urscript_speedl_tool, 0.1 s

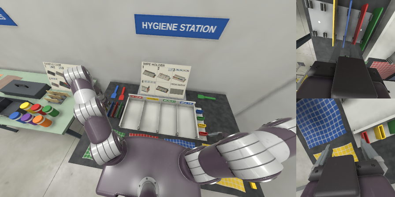R 436 739 150, -40 90 15, 36 0 93, 92. L -366 763 438, 0 100 0, 99 0 -16, 31. Base. Camera 873, 0 82 58, 100 0 0

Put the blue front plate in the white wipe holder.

speedl(in_tool([0.000, 0.000, 0.000, 0.00, 0.00, 0.00]), a=5) # right
rq_move(7) # right
speedl(in_tool([0.111, -0.012, 0.097, -0.01, -0.04, -0.09]), a=5) # left
rq_move(184) # left
set_base([0.000, 0.000, 0.00])
